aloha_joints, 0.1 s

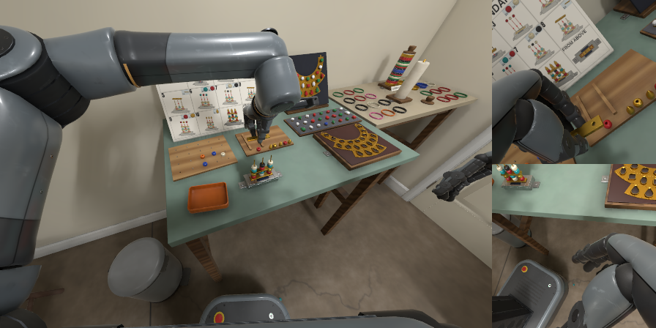R joints -51 79 75 112 134 -111 22, 265 -435 1015, -60 47 -65, 79 25 -56, 96, tips 17 -13 122, 29 106 123, 6 107 125, -18 107 121. L joints 109 38 -82 91 -108 87 -89, 547 -58 961, 6 1 -100, -96 -27 -6, 9, tips 16 -32 124, 24 -57 125, 6 -59 125, -13 -42 56. Torso joints 511. Base. Head -2 46. Camera 131 -3 1267, 69 -3 -72, -4 -100 0
[1.896, 0.666, -1.431, 1.583, -1.876, 1.522, -1.550, 0.10, 0.016, -0.032, 0.124, 0.024, -0.057, 0.125, 0.006, -0.059, 0.125, -0.013, -0.042, 0.056, -0.887, 1.385, 1.310, 1.956, 2.334, -1.929, 0.384, 1.00, 0.017, -0.013, 0.122, 0.029, 0.106, 0.123, 0.006, 0.107, 0.125, -0.018, 0.107, 0.121, 0.511, 0.000, 0.000, 0.000, -0.036, 0.804]

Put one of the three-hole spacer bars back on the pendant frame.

[1.945, 0.688, -1.393, 1.714, -1.823, 1.610, -1.446, 0.00, 0.017, -0.045, 0.120, 0.023, -0.050, 0.122, 0.006, -0.054, 0.123, -0.013, -0.042, 0.056, -0.887, 1.384, 1.311, 1.957, 2.333, -1.929, 0.384, 1.00, 0.017, -0.013, 0.122, 0.029, 0.106, 0.124, 0.006, 0.107, 0.125, -0.018, 0.107, 0.121, 0.511, 0.000, 0.000, 0.000, -0.036, 0.804]
